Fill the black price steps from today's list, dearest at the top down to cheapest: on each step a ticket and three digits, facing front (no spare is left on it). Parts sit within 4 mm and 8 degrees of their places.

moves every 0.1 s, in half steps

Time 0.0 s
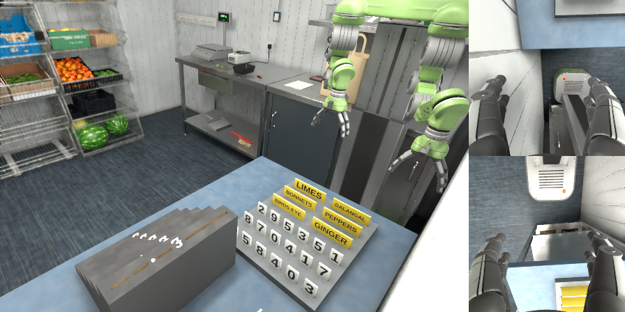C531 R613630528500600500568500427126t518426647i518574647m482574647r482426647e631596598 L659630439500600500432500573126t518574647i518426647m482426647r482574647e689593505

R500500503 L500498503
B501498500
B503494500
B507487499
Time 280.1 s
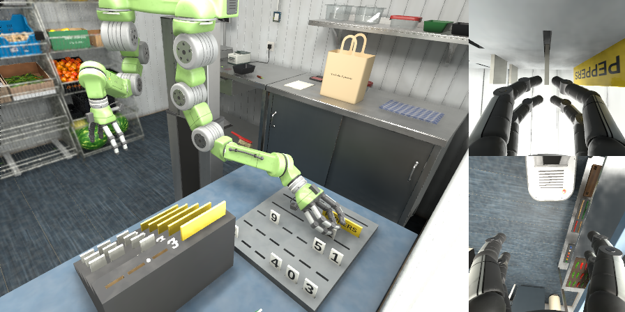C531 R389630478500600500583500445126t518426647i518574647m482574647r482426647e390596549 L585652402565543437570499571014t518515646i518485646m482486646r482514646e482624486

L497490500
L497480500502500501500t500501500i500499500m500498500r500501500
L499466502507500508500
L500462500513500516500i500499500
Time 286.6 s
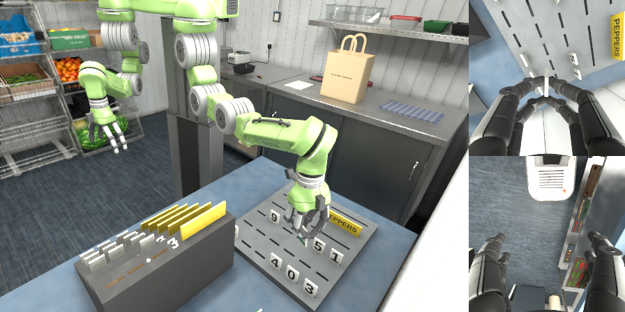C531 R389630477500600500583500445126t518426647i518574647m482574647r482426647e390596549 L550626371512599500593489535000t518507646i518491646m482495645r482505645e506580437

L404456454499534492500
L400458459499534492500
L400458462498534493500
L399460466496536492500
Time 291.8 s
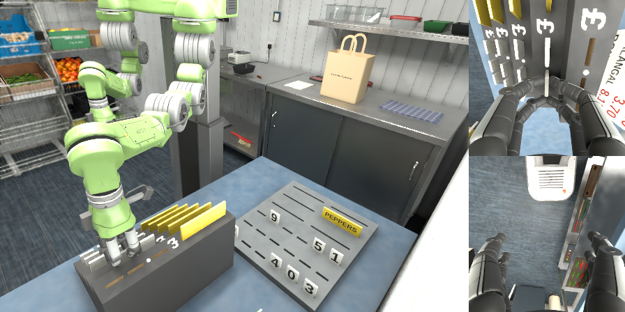C531 R388630477500600500583500445126t518426647i518574647m482574647r482426647e390596550 L448623348499600499569500428003t518509647i518490647m482493646r482507646e461574423

Lt500501499i500498499m500498499r500502499
Lt500502499i500498499m500498499r500502499
Lt500503500i500498500m500498500r500502500
Lt500502500m500498500r500502500
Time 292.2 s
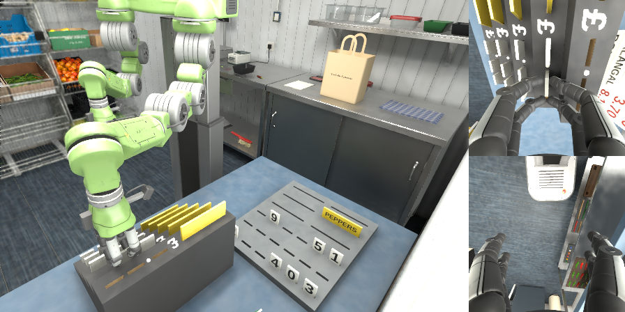C531 R388630478500600500583500445126t518426647i518574647m482574647r482426647e390596550 L447623348499600499569500428007t518511646i518487646m482491645r482509645e461574424

L498496503t500503500i500498500m500496501r500505501
L499490504t500502500m500495501
L503476505500498500500t500503500i500497500m500494501r500506501
L511456509500496500500i500498500
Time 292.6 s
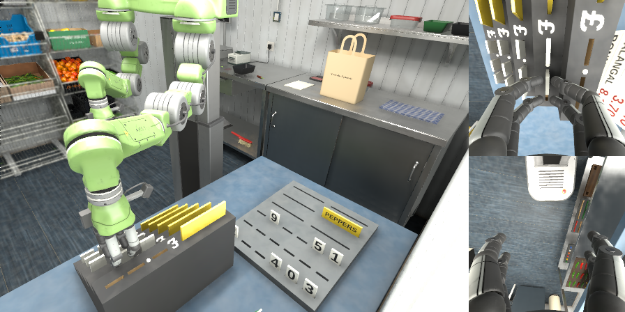C531 R388630477500600500583500445126t518426647i518574647m482574647r482426647e390596550 L448621348499600499570500428012t518514646i518486646m482487646r482513646e461573424

L530444514500490500500
L557442522500482500500
L582450529500474500500
L593460533500470500500
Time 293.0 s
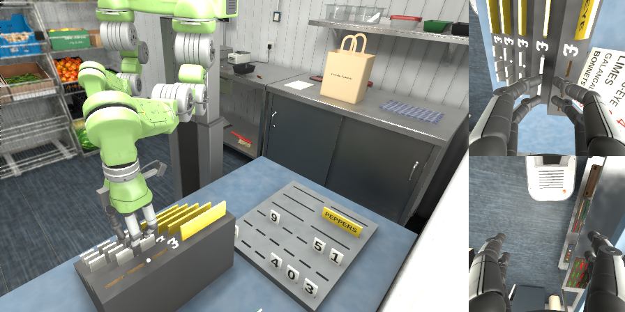C531 R388630477500600500583500445126t518426647i518574647m482574647r482426647e390596550 L458610351499600498578500438015t518515646i518484646m482484646r482516646e466568427

L599472536503468500500
L602480535503466500500
L603490534501464498500e545502523
L602498535501464498500
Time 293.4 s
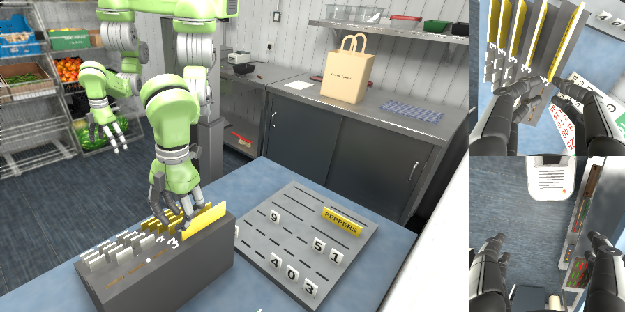C531 R389630477500600500583500445126t518426647i518574647m482574647r482426647e390596549 L480606358499600498591500459015t518515646i518484646m482484646r482516646e476566433

L602504535501464498500
L604508537500462500500
L602514535500462500500
L601518534501462498500
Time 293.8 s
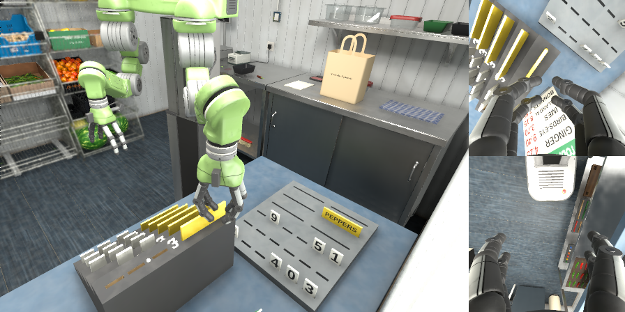C531 R389630477500600500583500445126t518426647i518574647m482574647r482426647e390596549 L502608366499600498599501485015t518515646i518484646m482484646r482516646e485568438

L601524534501460498500
L598530534501462498500
L596534533501462498500
L595534532500462500500
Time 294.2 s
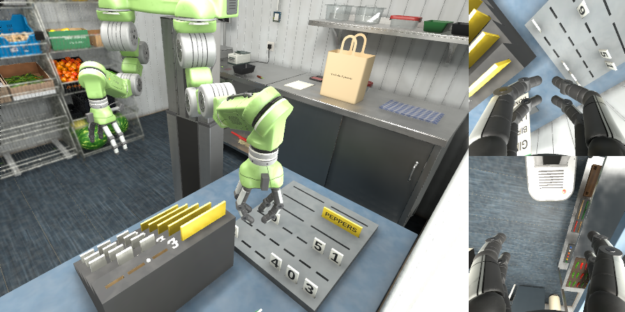C531 R389630477500600500583500445126t518426647i518574647m482574647r482426647e390596549 L523614372500600499599500514015t518515646i518484646m482484646r482516646e494571442

L595540532500462500500
L595544532501462498500e543530506
L592548532500464497500
L588552531498464499500
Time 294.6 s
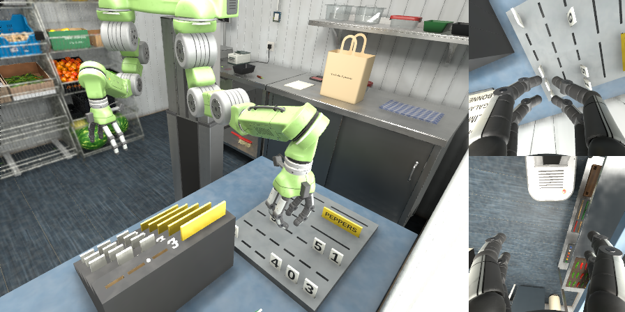C531 R389630477500600500583500445126t518426647i518574647m482574647r482426647e390596549 L543624379500600500592501540015t518515646i518484646m482484646r482516646e503576443

L586554530498466499500
L584558529501468498500
L578560527500470497500
L571560523498472499500
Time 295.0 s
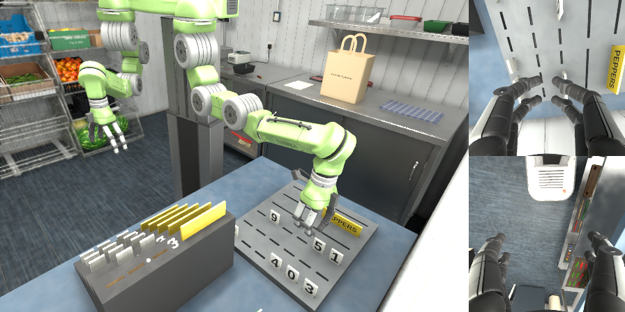C531 R389630478500600500583500445126t518426647i518574647m482574647r482426647e390596549 L561637384499600500579500561015t518515646i518484646m482484646r482516646e512580444

L556552519498478499500
L542542515500484497500
L527532511500490497500
L515522507
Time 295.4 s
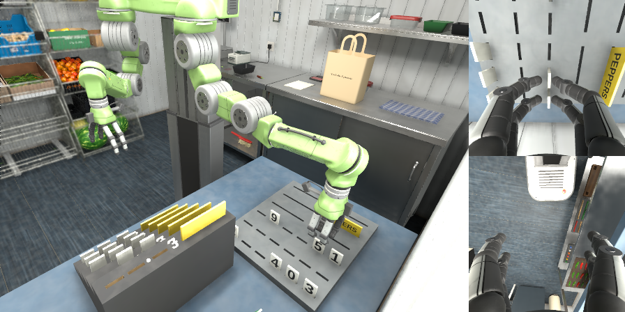C531 R389630478500600500583500445126t518426647i518574647m482574647r482426647e390596550 L571647388500600500570500571015t518515646i518484646m482484646r482516646e518582444

L506514505498498499500
hold
hold
L499498502
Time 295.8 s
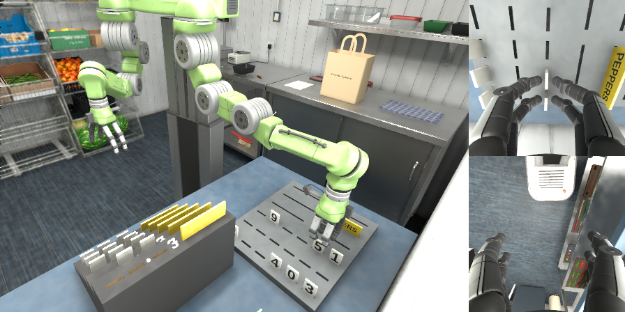C531 R389630478500600500583500445126t518426647i518574647m482574647r482426647e390596550 L572649388500600500570500572015t518515646i518484646m482484647r482516646e519583444

hold
L499506502
L499520502
L497528500t500499500i500503499m500503499r500498499
